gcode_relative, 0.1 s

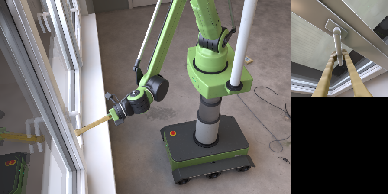R 774 529 1173, 96 22 -19, 3 -72 -69, 15. Camera 603 1269 2032, -9 -71 -70, -98 18 -6

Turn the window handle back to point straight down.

G91 G1 X-0.3 Y-6.5 Z-2.4 A-6.7 B0.0 C0.0 S0.0
